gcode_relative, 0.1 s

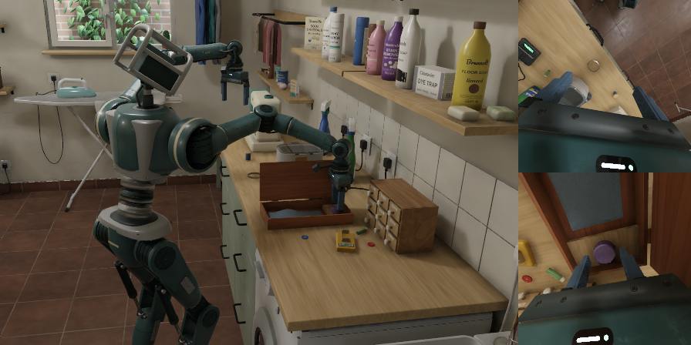R 454 -520 54, 0 0 -100, 63 78 -1, 52. L 480 16 350, 0 0 -100, 0 100 0, 110. Base. Camera -1003 -1370 774, 72 60 -34, 65 -76 2

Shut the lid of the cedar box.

T1 G91 G1 X-1.6 Y2.1 Z15.9 A0.0 B0.0 C0.0 S28.4
